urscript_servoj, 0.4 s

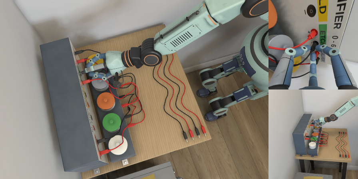R joints -1 35 88 24 -21 14, 766 -22 191, 91 -13 -39, 24 -59 77, 18, tips 0 -18 147, 14 8 147, -15 8 147. Torso joints 229. Camera 668 385 1026, -6 -33 -94, -97 22 -2
servoj([-0.0176, 0.6078, 1.5286, 0.4213, -0.3617, 0.2454])
rq_move(223)
set_thumb([0.000, -0.018, 0.147])
set_index([0.014, 0.008, 0.147])
set_middle([-0.015, 0.008, 0.147])
set_torso([0.229])

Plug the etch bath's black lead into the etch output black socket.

servoj([0.0052, 0.6157, 1.5889, 0.1421, -0.4883, 0.4997])
rq_move(255)
set_thumb([0.000, -0.009, 0.147])
set_index([0.007, 0.004, 0.146])
set_middle([-0.007, 0.004, 0.147])
